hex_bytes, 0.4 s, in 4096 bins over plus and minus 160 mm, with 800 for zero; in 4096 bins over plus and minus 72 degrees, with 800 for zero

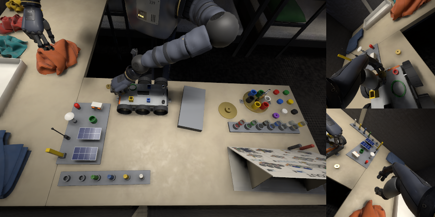R -460 501 563, 1 100 0, 1 0 -100, 25, tips 15 27 124, 24 67 125, 6 67 125, -10 40 66, -21 39 59. L -164 665 437, 1 100 0, 98 -1 18, 19, tips 15 -30 124, 24 -64 125, 6 -64 124, -10 -43 56, -22 -42 51. Base. Camera 744, 6 89 46, 100 -6 0

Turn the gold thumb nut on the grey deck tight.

800800800800800800BD68008008008008008008008008008008008008008008007FF7F67FB80A7F680ECB380486C8188067D180A7FC7D780D800800800800800800800800800
